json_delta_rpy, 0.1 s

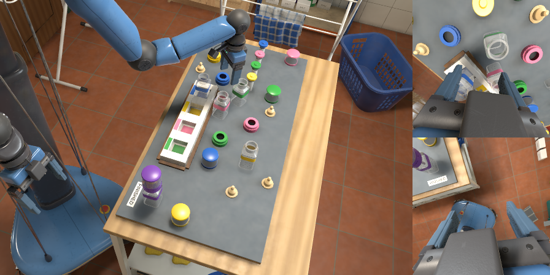R 375 -54 1082, 28 16 -95, 48 -88 0, 94. L 245 666 995, 0 0 -100, 97 -23 0, 72. Base. Camera 946 -81 1950, -44 42 -80, 62 78 7

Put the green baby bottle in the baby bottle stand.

{"left": {"position": {"x": 9.1, "y": 9.8, "z": 0.0}, "rotation": {"roll": 0.2, "pitch": 0.0, "yaw": 6.2}}}
